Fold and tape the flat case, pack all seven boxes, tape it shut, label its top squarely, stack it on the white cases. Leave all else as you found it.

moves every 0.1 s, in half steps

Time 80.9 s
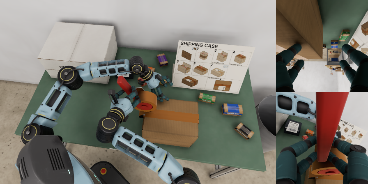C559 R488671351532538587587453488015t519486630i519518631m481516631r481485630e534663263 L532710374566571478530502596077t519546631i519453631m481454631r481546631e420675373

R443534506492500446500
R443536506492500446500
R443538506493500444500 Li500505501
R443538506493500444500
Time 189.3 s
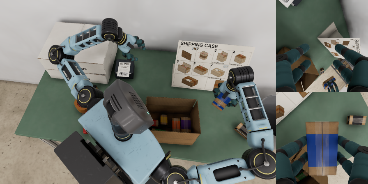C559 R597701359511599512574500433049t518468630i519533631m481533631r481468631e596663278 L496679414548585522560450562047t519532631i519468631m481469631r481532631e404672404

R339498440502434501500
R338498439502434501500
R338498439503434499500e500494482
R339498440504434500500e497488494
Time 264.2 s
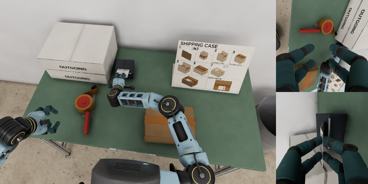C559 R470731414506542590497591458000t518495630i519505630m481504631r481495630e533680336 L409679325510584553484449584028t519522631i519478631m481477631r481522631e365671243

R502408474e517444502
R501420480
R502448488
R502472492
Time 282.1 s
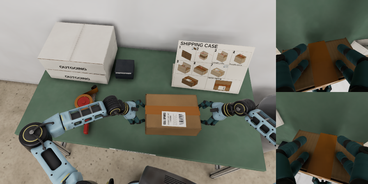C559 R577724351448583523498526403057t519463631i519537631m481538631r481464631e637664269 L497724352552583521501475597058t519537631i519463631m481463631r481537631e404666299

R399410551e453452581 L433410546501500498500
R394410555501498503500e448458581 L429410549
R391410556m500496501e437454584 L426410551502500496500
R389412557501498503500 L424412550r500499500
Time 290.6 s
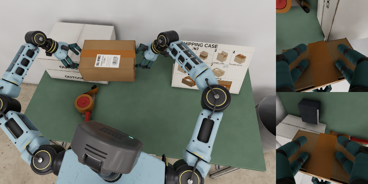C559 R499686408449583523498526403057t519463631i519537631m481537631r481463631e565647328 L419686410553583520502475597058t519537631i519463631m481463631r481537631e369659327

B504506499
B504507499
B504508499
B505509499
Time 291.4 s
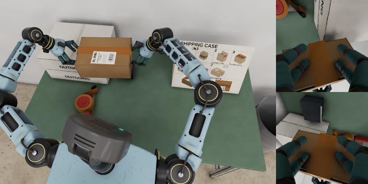C559 R494686413449583523497526403057t519463631i519537631m481537631r481463631e560647332 L414686416553583520503475597058t519537631i519463631m481463631r481537631e363659333

B505508499
Lr500497501 B504507499
B504506499
B503505500
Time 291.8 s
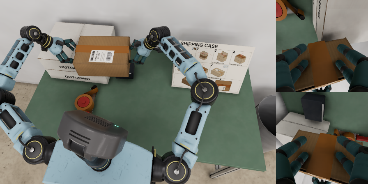C559 R492686415449583523497526403057t519463631i519537631m481537631r481463631e557647334 L411686418553582520503475597058t519537631i519463631m481463631r481537631e360659336

L522494493 B502504500
Lr500497500 B501503499
Rr500499500
B501501500
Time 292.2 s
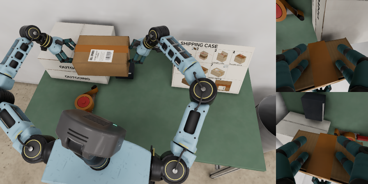C559 R491686416449583523497526403057t519463631i519537631m481537631r481463631e556647335 L411686419553582520503475597058t519537631i519463631m481463631r481537631e359659336

hold
Rm500496500 B502502500
B502504499
Lm500503500 B503506499
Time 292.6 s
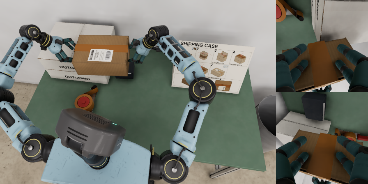C559 R490686417449583524497526403057t519463631i519537631m481537631r481463631e555647335 L410686420553582520503475597058t519537631i519463631m481463631r481537631e358659337

B504506499
B504507499
Rr500498501 B505508499
B505508499
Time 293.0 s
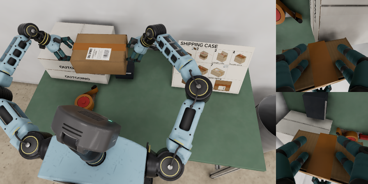C559 R488686419449583524496526403057t519463631i519537631m481537631r481463631e552647337 L407686423553582519503475597058t519537631i519463631m481463631r481537631e356659340

Lr500497499 B505508499
B505509499
B505509499
B505508499
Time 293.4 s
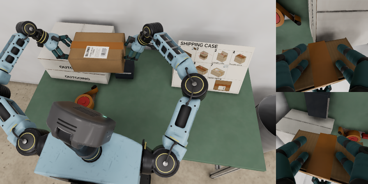C559 R484686422449583524496526403057t519463631i519537631m481537631r481463631e549647340 L404686425553583519504475597058t519537631i519463631m481463631r481537631e353659343

Rr500498500 B505508499
B504507499
Lr500497501 B504506499
Rm500496501 B503505499
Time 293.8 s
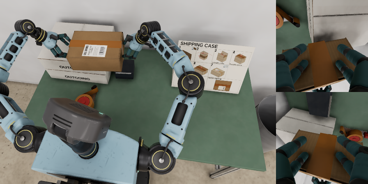C559 R482686424449583524496526403057t519463631i519537631m481537631r481463631e547647342 L402686428553583519504475597058t519537631i519463631m481463631r481537631e350659346

B502504499
B502503499
hold
hold
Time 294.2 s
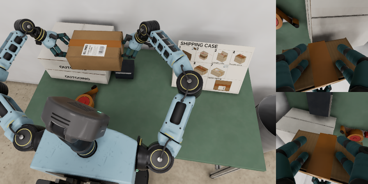C559 R482686425449583524496525403057t519463631i519537631m481537631r481463631e545647343 L401686429553582519504475597058t519537631i519463631m481463631r481537631e349659347

B501501500
B501503500
B502504500
B503505499
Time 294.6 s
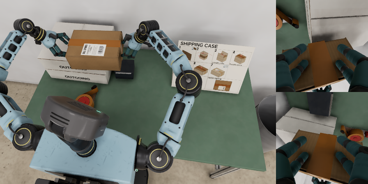C559 R481686425449583524496525403057t519463631i519537631m481537631r481463631e544647343 L400686429553582519504475597058t519537631i519463631m481463631r481537631e348659348

Rm500496500 B504506499
B504507499
B505508499
B505508499
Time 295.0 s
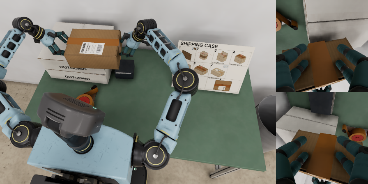C559 R478686428449583524495525403057t519463631i519537631m481537631r481463631e542647345 L398686432553582519505475597058t519537631i519463631m481463631r481537631e346659350

B505508499
B505509499
B505509498
B505508498
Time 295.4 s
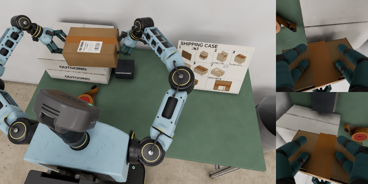C559 R475686430449583524495525403057t519463631i519537631m481537631r481463631e539647348 L395686435554582519505475597058t519537631i519463631m481463631r481537631e342659353

B505507499
Rr500499501 B505507499
Lm500503501 B504506499
Lr500496500 B503505500
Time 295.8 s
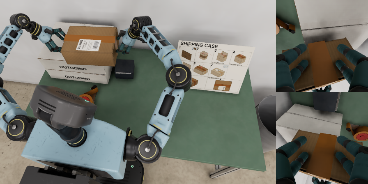C559 R473686433449583525495526403057t519463631i519537631m481537631r481463631e536647350 L393686438554582518505475597058t519537631i519463631m481463631r481537631e340659356

Rr500499500 B502504500
B501503499
hold
Lm500503500
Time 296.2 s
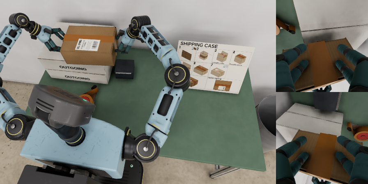C559 R473686433449583525495526404057t519463631i519537631m481537631r481463631e535647350 L392686438554582518506475597058t519537631i519463631m481463631r481537631e339659357

B501501500
B502503500
B503504500
B503505499
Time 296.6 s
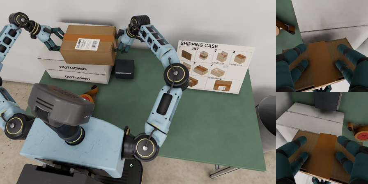C559 R472686434449583525495526403057t519463631i519537631m481537631r481463631e534647351 L391686439554582518506475597058t519537631i519463631m481463631r481537631e338659358

B504506499
B504507499
B505508499
B505509499
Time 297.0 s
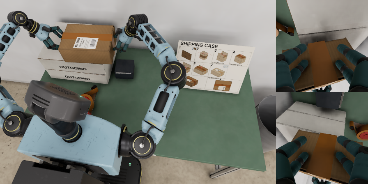C559 R469686437449583525494526404057t519463631i519537631m481537631r481463631e532647353 L389686442554582518506475597058t519537631i519463631m481463631r481537631e336659361

B505509499
B505508499
B505508499
B505508498
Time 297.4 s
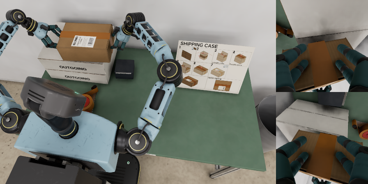C559 R466686439450583525494526404057t519463631i519537631m481537631r481463631e529647356 L386686445554582518506475597058t519537631i519463631m481463631r481537631e332659364

B505508498
B504507499
Rm500496500 B503506500
Lm500504500 B503505500
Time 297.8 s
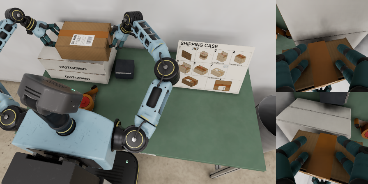C559 R464686441450583525494526404057t519463631i519537631m481537631r481463631e526647358 L384686447554582518506475597058t519537631i519463631m481463631r481537631e330659367

Lr500497500 B503504499
hold
B501501500
hold
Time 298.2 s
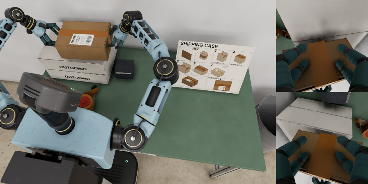C559 R464686442450583525493526404057t519463631i519537631m481537631r481463631e525647359 L384686448554583518507475597058t519537631i519463631m481463631r481537631e329659368

B501502500
Lr500496500 B501503499
B502504499
B503505499
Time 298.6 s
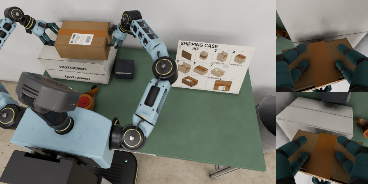C559 R463686443450583526493526404057t519463631i519537631m481537631r481463631e524647359 L382686449554582517507475597058t519537631i519463631m481463631r481537631e328659369

B504506499
B504507499
B505508499
B505509499
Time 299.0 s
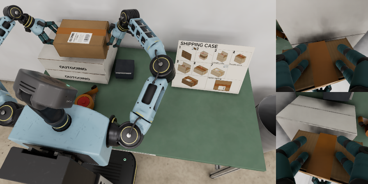C559 R460686445450583526493526404057t519463631i519537631m481537631r481463631e522647361 L380686452554583517507475597058t519537631i519463631m481463631r481537631e326659371

Lm500503499 B505509499
B505509499
B505508499
Lm500503500 B505508499
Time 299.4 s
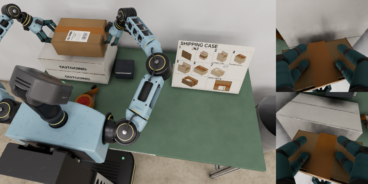C559 R457686448450583526492525404057t519463631i519537631m481537631r481463631e519647364 L377686455554582517507475597058t519537631i519463631m481463630r481537631e322659374

B505508499
B505507499
Lm500503501r500495500 B504506499
Rr500500501 B503505499
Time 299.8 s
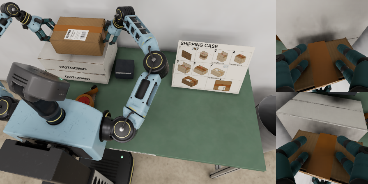C559 R455686451450583526492525404057t519463631i519537631m481537631r481463631e516647366 L375686458554582517507475597058t519537631i519463631m481463631r481537631e320659377

B502504499
hold
Lr500496500
Lm500504501 B501501500
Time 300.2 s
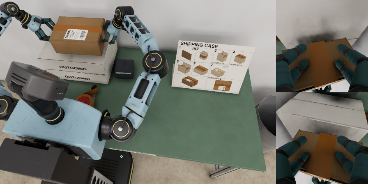C559 R455686451450583526492526404057t519463631i519537631m481537631r481463632e515647367 L375686458554582517508475597058t519537631i519463631m481462631r481537631e319659378

Rr500499500 B502503500
B503505499
B504507499
B505509499
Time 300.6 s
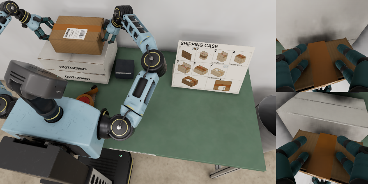C559 R453686453450583526492526404057t519463631i519537631m481537631r481463631e514647368 L373686460554583517508475597058t519537631i519463631m481462631r481537631e318659380

Rm500496501r500499500 B506510499
B507511498
B508512498
Rm500495500 Lm500505500 B508514498
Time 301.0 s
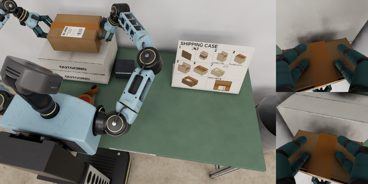C559 R449686457450583526492526404057t519463631i519537631m481538631r481464631e510647372 L369686464554583516509475596058t519537631i519463631m481462631r481537631e314659385

B508514498
B508514498
B508513498
B508512498
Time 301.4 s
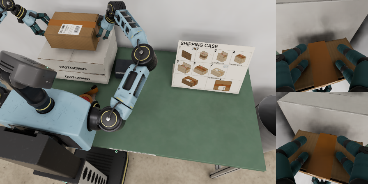C559 R445686461450583527491526404057t519463631i519537631m481537631r481463631e505647376 L365686469554582516509475596058t519537631i519463631m481463631r481537631e309659390

Lr500497501 B507511498
B506510499
Rr500499500 B505509499
Lr500496500 B504507499
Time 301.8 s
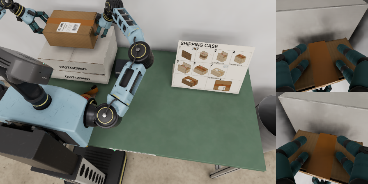C559 R442686464451583527490525404057t519463631i519537631m481537631r481463631e501647379 L362686473554582516510475596058t519537631i519463631m481464631r481538632e305659394

B503504499
B501502500
Lm500504499
Lm500503499r500495500
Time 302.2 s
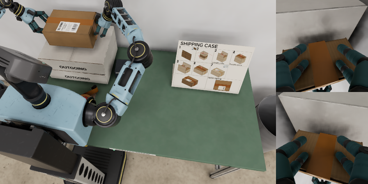C559 R441686465450583527490525404057t519463631i519537631m481537631r481463631e500647380 L361686473554582516510475596058t519537631i519463631m481464631r481538631e304659395

hold
hold
hold
hold
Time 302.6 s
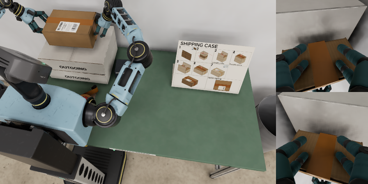C559 R441686465450583527490525404057t519463631i519537631m481537631r481463631e500647380 L361686474554582516509475596058t519537631i519463631m481463630r481538631e304659395

Lm500503501
hold
Rr500500501 Lr500495499
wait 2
R484504496 L520504492
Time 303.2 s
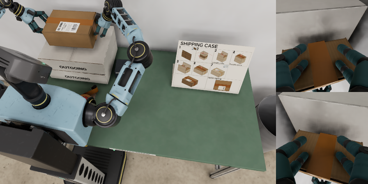C559 R441686465451583527491526404057t519463631i519537631m481537631r481463631e500647380 L361686473554583516510475596058t519537631i519463631m481462631r481537631e304659395

R484514496 L520514492
R484524496 L520522492
R484528496 L520526492
R484532496 L520530492m500504500r500496500
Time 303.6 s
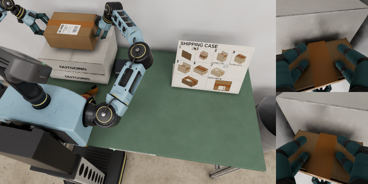C559 R441690465451583527491526404057t519463631i519537631m481537631r481463631e501649380 L361690473554583516510475596058t519537631i519463631m481462631r481537630e304660394

R485532494r500499500 L520532492r500496501
R485530494 L520530492
R484524496 L520524492
R484518496 L519516494m500504501
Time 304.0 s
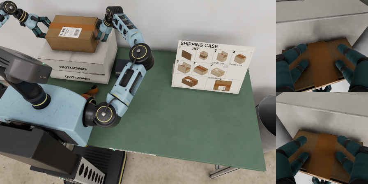C559 R441695465451583527490526404057t519463631i519537631m481537631r481463631e502651380 L361696473554582516509475596058t519537631i519463631m481463631r481537631e303662394

R484512496 L517510493
R487504495m500495500 L515504492
R491502495 L512502495
R497500496 L506502497
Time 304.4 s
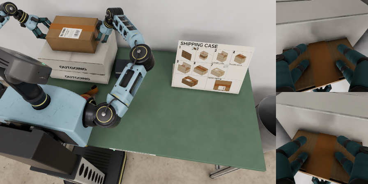C559 R441696464450582527490526404057t519463631i519537631m481536631r481462631e502652380 L361696473555582516510475596058t519537631i519463631m481464631r481538631e302663394

R506498497 L496500498m500503500r500494500
R520496497m500497500 L484498501
R534492495t500497500i500503500m500501500r500499500 L470490500t500502500i500498500m500499500r500497500
R542474493m500504500r500499500 L462472500m500495500r500503500
